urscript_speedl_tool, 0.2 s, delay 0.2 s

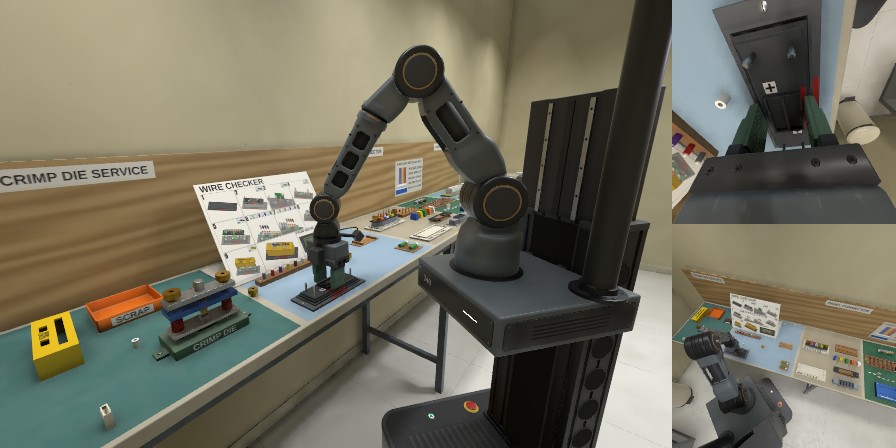R -30 334 709, 0 100 0, 74 0 -67, 48. Base. Camera 366, -1 26 97, 100 3 0

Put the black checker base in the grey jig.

speedl(in_tool([0.005, 0.001, -0.045, 0.00, -0.01, -0.05]), a=5)
rq_move(90)
set_base([0.000, 0.000, 0.00])
